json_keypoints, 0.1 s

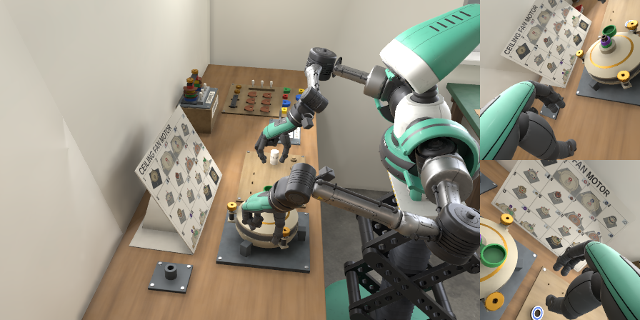R 460 34 178, 0 0 -100, 100 1 0, 39, tips 15 20 125, 24 74 126, 6 73 125, -10 40 66, -22 39 60. L 464 432 219, 0 0 -100, -70 71 1, 52, tips 15 -13 124, 24 -80 125, 6 -80 125, -10 -40 66, -21 -39 60. Base. Camera 456 1283 926, 7 -85 -52, -99 -10 3
{"right": {"points": [460.5, 34.1, 298.5, 431.0, 33.8, 178.5, 489.5, 34.1, 178.4], "thumb": [14.7, 20.0, 124.6], "index": [24.2, 73.6, 125.9], "middle": [6.4, 73.5, 125.2], "ring": [-9.7, 40.4, 65.8], "little": [-21.5, 39.2, 59.7]}, "left": {"points": [464.1, 431.4, 339.5, 438.3, 457.6, 219.7, 488.8, 406.1, 219.2], "thumb": [15.3, -13.1, 124.2], "index": [23.5, -79.8, 125.5], "middle": [5.9, -80.4, 124.9], "ring": [-9.9, -40.5, 66.2], "little": [-21.4, -39.3, 59.8]}, "base": [0.0, 0.0, 0.000]}

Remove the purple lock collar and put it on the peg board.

{"right": {"points": [461.7, 86.0, 309.6, 432.3, 87.6, 189.7, 490.5, 87.4, 189.5], "thumb": [14.7, 19.8, 124.6], "index": [24.2, 74.3, 125.2], "middle": [6.4, 72.9, 125.2], "ring": [-9.7, 40.1, 65.3], "little": [-21.3, 39.2, 59.8]}, "left": {"points": [464.5, 431.5, 339.4, 438.7, 457.5, 219.6, 489.1, 406.1, 219.3], "thumb": [15.5, -12.8, 124.2], "index": [23.7, -79.2, 125.6], "middle": [5.9, -79.7, 125.1], "ring": [-10.7, -40.4, 66.2], "little": [-21.5, -39.6, 60.0]}, "base": [0.0, -0.1, 0.000]}
